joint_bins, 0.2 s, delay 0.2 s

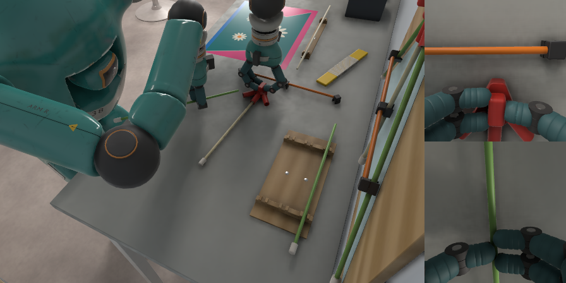R joints 110 21 -65 107 83 -96 -25, 337 114 24, -8 8 -99, -68 73 11, 0, tips 0 -9 129, 12 7 130, -12 7 130. L joints 91 76 -54 119 -93 92 58, 463 229 13, -1 1 -100, 99 -12 -1, 8, tips 0 14 129, 12 -11 130, -12 -11 130. Torso joints 307. Base. Camera 675 -354 535, -36 54 -76, 88 47 -9

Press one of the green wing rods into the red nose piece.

124 128 124 127 123 131 124 0 128 129 127 128 127 127 128 127 127 128 128 128 128 128 128 128 0 128 128 128 128 128 128 128 128 128 128 128 128 128
